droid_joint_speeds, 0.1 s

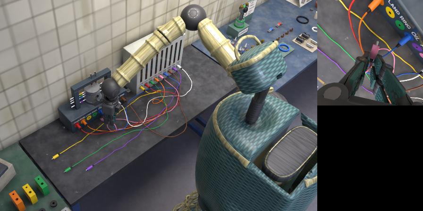R joints 114 5 58 101 -71 -57 56, 647 178 914, 4 3 -100, 47 -88 -1, 12. Torso joints 642. Base. Camera -266 881 2312, 44 -51 -74, -70 -71 7

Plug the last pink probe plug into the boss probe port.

[0.14, 0.24, -0.26, 0.18, 0.03, 0.13, 0.91, 0.94, -0.001, 0.000, 0.000, 0.00]
